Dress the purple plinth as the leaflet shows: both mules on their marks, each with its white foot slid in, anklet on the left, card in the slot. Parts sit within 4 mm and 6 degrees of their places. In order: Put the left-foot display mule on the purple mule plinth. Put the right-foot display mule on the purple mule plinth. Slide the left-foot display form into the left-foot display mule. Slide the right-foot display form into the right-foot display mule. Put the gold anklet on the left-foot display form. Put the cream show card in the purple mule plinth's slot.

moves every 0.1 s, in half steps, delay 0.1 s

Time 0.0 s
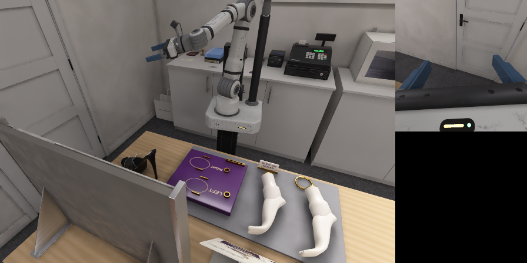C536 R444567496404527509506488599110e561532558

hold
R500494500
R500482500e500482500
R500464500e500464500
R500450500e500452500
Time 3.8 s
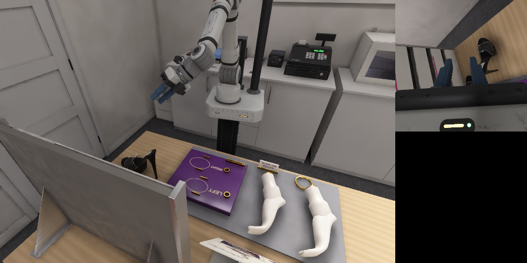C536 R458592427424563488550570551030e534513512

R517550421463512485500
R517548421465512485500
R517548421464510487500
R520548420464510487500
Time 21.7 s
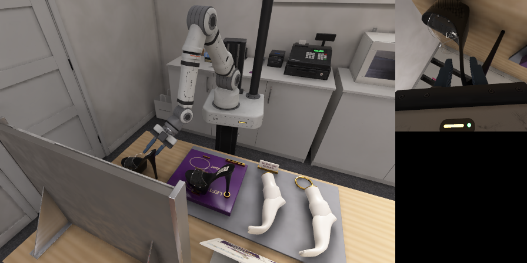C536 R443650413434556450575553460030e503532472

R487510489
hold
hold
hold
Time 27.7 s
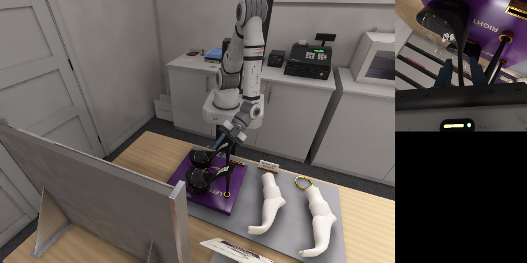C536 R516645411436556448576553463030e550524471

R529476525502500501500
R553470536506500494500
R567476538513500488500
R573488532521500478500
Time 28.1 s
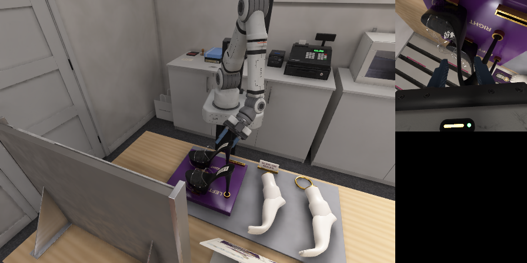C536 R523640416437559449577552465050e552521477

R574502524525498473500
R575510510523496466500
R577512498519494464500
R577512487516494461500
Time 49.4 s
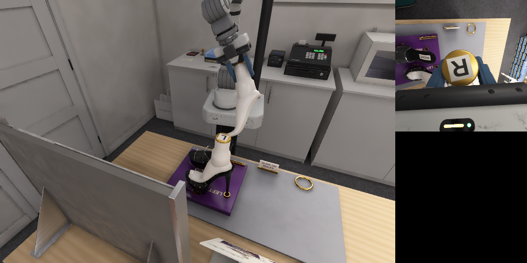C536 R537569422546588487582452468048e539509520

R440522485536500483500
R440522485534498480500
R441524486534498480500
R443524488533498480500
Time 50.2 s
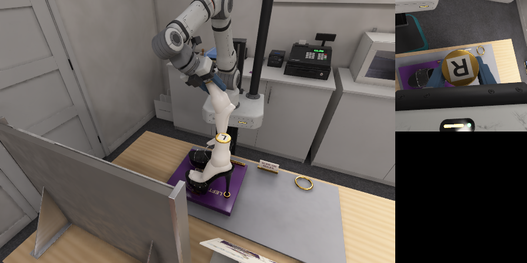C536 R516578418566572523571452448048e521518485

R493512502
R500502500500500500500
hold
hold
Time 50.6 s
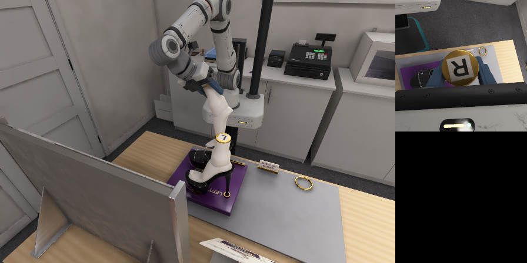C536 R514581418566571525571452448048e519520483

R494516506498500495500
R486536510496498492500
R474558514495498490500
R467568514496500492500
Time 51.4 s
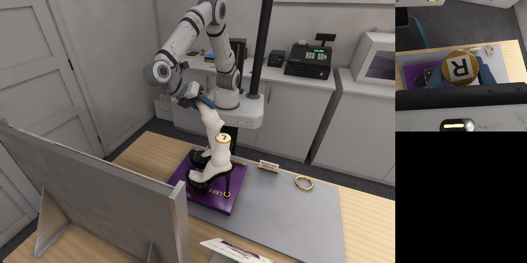C536 R508598420567569526570451448048e513523479

R534512482515498529500
R534512482514500526500
R534516480514500526500
R533518480514500526500
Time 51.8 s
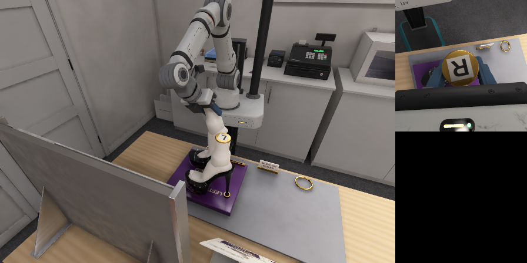C536 R514601417553577535578471445048e518524476

R529516483513500524500
R524516487510500519500
R518514491509500516500
R515514493507500515500
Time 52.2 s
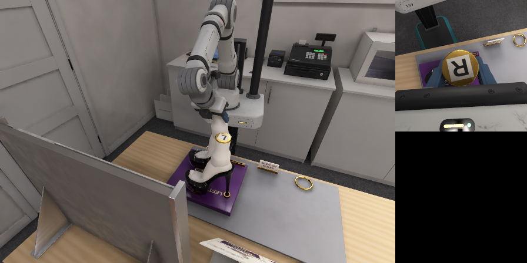C536 R519604413541581542582489443048e523525471

R513512494505500515500
R510514495506500513500
R507514498506500513500
R503514499505500510500
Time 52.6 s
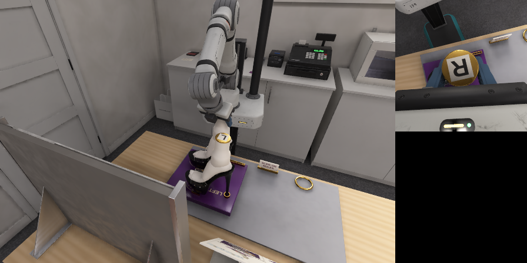C536 R522607412533583546582499443048e525526469

R500508500
R499502502501500503500
hold
hold
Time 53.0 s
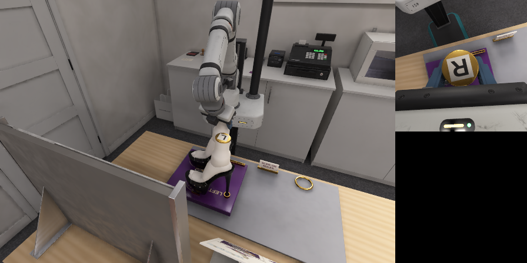C536 R522609412529583548582504443048e526527468

R500500500
R500500500500500500520
hold
hold
hold
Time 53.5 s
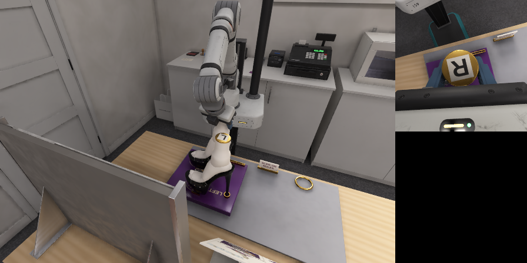C536 R522609412529583548582504443052e527527467

hold
hold
hold
hold
R494480492500500500522
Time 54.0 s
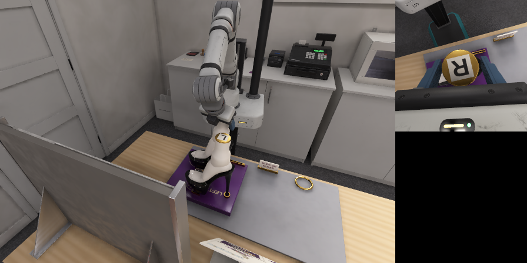C536 R522609412529583548582504443068e526527467

R492462487498500499500
R493450489488500504500
R502454507476498508500
R521480541471492511500
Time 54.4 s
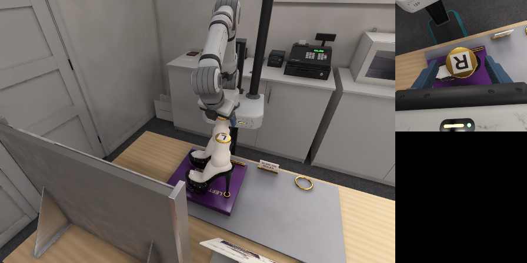C536 R520602410527586543582503443087e527526469

R540512573471488511500
R553538578473482512500
R561544566473478512500
R567550545473474512500
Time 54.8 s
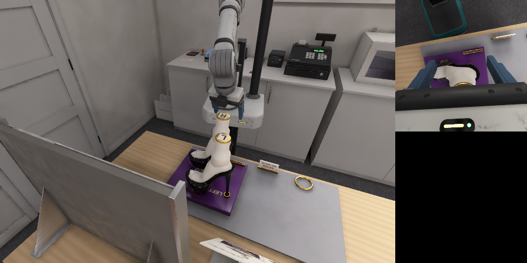C536 R529605423517595527587499451090e534515488

R568550530473472510500
R570550518476470507500
R570550512477468505500
R570550506477468505500
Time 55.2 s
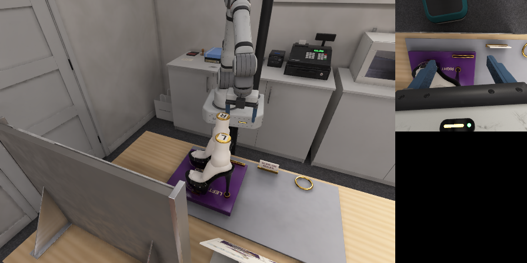C536 R543615428506599513595498470090e540511500

R571550502476468502500
R571548497476468502500
R572550496477468500500
R575550492477468498500
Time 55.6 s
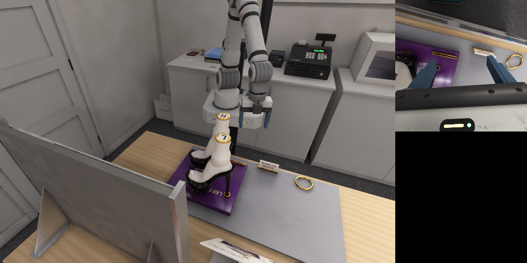C536 R557626428502600497600498492090e544511502

R576552489477468498500
R578552483477468498500
R579554479476470496500
R581554474475470493500
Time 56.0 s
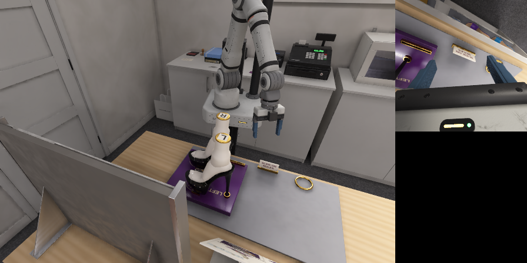C536 R572636425505598483599498515090e549512498

R584554466475470493500
R584554453473472493500
R584554443472476490500
R578550430469478487500
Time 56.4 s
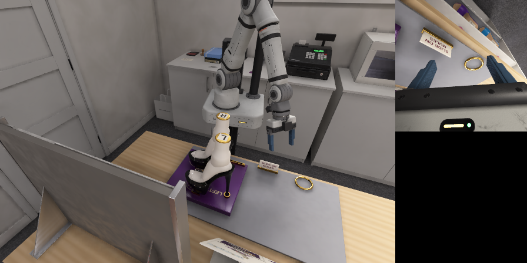C536 R589647418514593467594498535090e557517488

R570544421467480486500
R560536419467486484500
R549526422471490486500
R531518435477494488500
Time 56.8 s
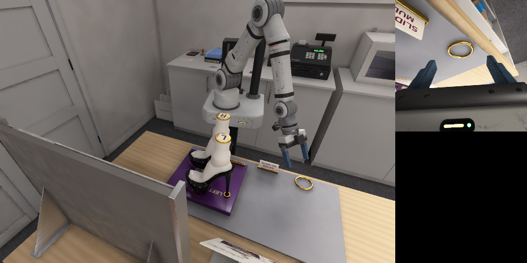C536 R602655402527583451589499546090e566525474

R519512452484496492500
R507506473491498495500
hold
hold
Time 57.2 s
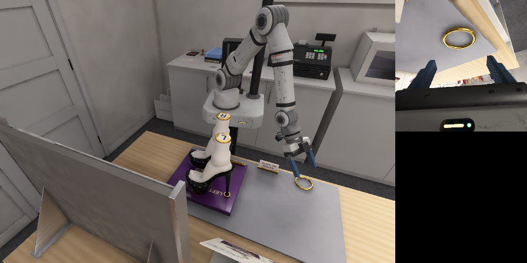C536 R606657394532576444587500549090e568531467

hold
hold
R502516494
R505532491
R507550486
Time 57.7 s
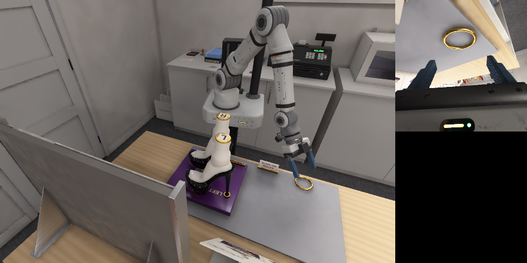C536 R606659394532576444587499549090e569532466

R507554486497500501500
R506550489
R505536491
R504518495
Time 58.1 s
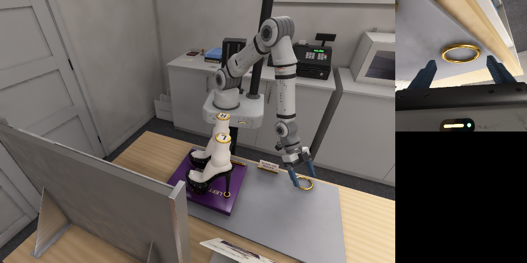C536 R607669391532576443587500549090e572539459

R501506498
hold
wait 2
R500498500500500500460
R500498500500500500460
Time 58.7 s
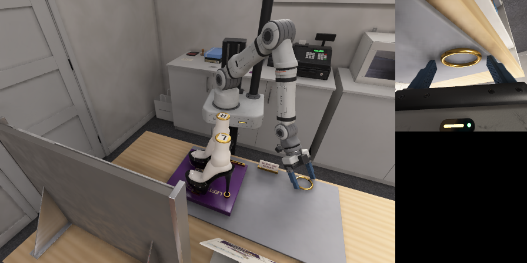C536 R608671390532576443587500549090e573541457

R500500500500500500460
R500500500500500500460
R500500500500500500460
R500498500500500500490
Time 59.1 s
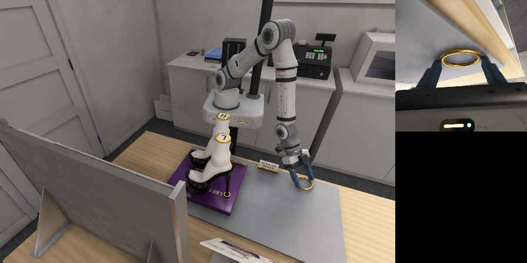C536 R608671390532576443587500549071e573541457

R500500500500500500490
R500500500500500500490
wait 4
R500486500
R500464500
R491436501501504498500
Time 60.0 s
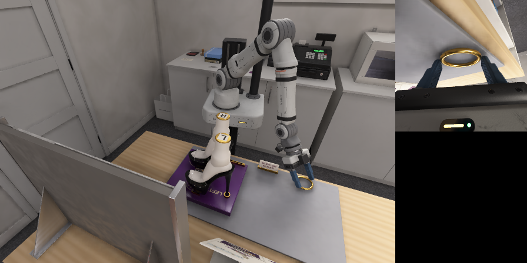C536 R608669390532576443587500549070e573541458

R478412503503506497500
R456402504505512498500
R436402507507516498500
R421408508507522498500
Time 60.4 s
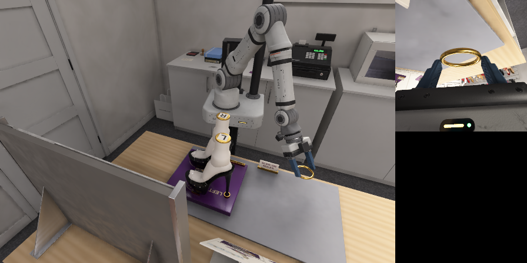C536 R602652391530576443590498544070e566530467

R417410507507524498500
R415410506504524499500
R416410504504526501500
R412410503502526501500
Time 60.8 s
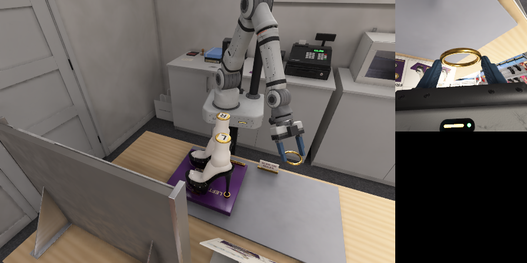C536 R585634393521578442596496529070e555519482

R410412498502528501500
R405414494499530502500
R402416489499532504500
R402420482497534503500
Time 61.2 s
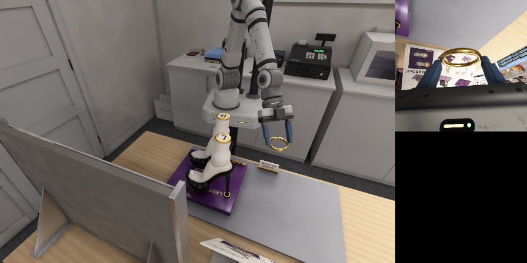C536 R568617393509579439599496510070e547512497

R400422475497536503500
R396428470498538506500
R394434465498538506500
R394440458498538506500
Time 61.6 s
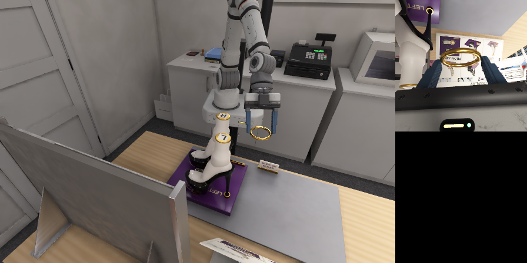C536 R547602389492578438599498485070e543510505

R393444454497540508500
R396448453497540508500
R402454453495538507500
R420470461498530506500
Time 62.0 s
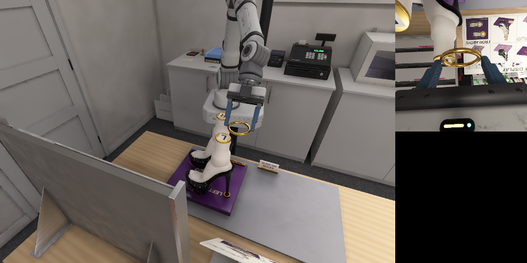C536 R527591381473576441592501460070e541511502

R444494474501520504500
R469508485501512503500
R487508493
hold
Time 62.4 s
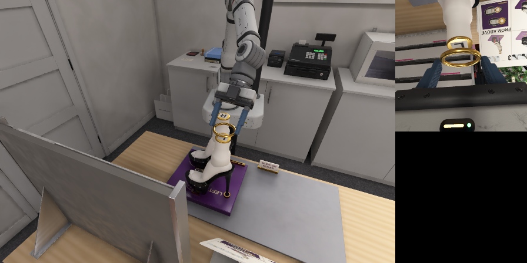C536 R516590377464576446585503448070e540513495

hold
hold
R500520500501500503500
R501538503
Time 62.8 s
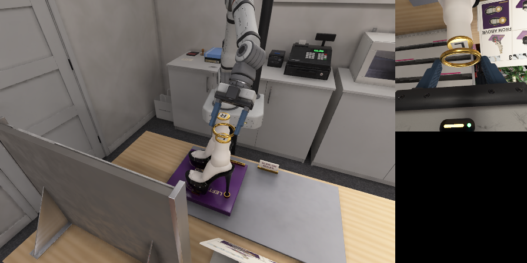C536 R516590377464576446585504448070e540513495

R502556501
R500560500
R497564501
R497564503
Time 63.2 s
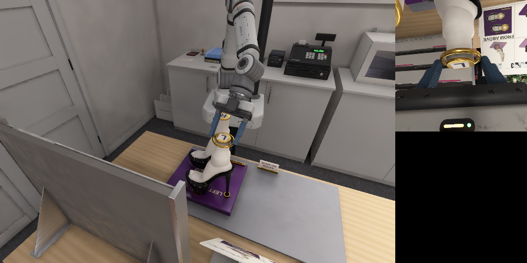C536 R516601377463576446585505448070e540514491

R497550501
R499534502
R499516502
hold
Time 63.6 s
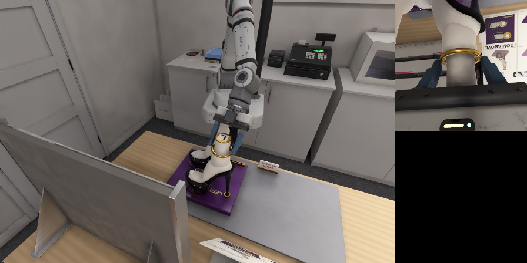C536 R516610377463576446585505448070e540516486

R500500500
hold
hold
R500500500500498500520
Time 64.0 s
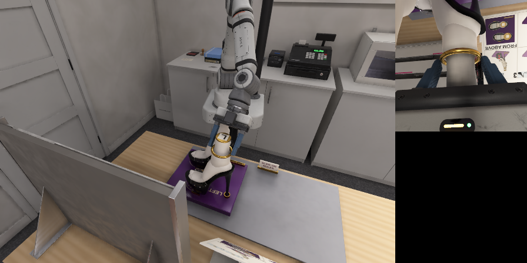C536 R516611377463575446585505448070e540516486

hold
R500500500500500500500
hold
hold
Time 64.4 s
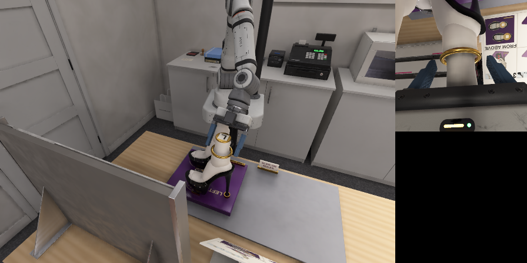C536 R516611377463575446585505448090e540516486

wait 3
R509482512
R519466524
R537454534500508500500
R549462534500520500500
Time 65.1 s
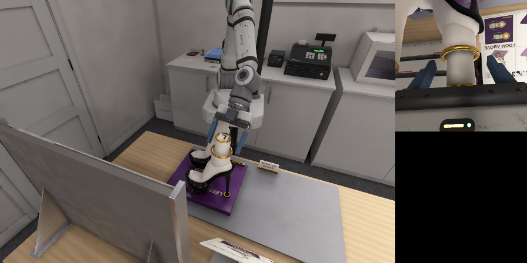C536 R517608379463575446586505448090e540515489

R563484520500530500500
R569506509500536500500
R573522504499538497500
R573528504499538497500
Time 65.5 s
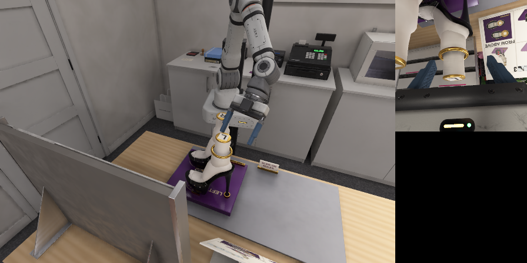C536 R529604383454575453575505434090e545514491

R569532508499538497500
R566536511500540500500
R562544516500540500500
R560548521499538497500
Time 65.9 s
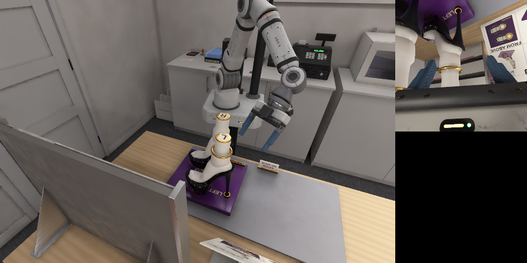C536 R543610385444576466554503416090e553519481

R556552526499538497500
R553554531499538497500
R550558532501538498500
R547558534499538497500
